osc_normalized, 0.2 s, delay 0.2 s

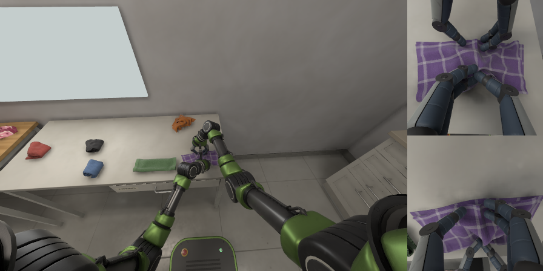R 648 -8 818, 0 -2 -100, 6 -100 2, 31, tips 0 -24 145, 12 24 146, -12 24 146. L 570 -17 828, 64 -1 -77, 1 -100 2, 0, tips 0 7 145, 12 -4 147, -12 -1 145. Base. Head -3 49. Camera 112 -4 1600, 66 -3 -75, -5 -100 0

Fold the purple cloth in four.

[0.000, 0.000, 0.000, 0.000, 0.000, 0.000, 0.64, 0.000, 0.000, 0.000, 0.000, 0.000, 0.000, 0.000, 0.000, 0.000, 0.000, 0.000, 0.000, 0.000, 0.000, 0.000, 1.00, 0.000, 0.000, 0.000, 0.000, 0.000, 0.000, 0.000, 0.000, 0.000, 0.000, 0.000, 0.000, 0.000, 0.000]
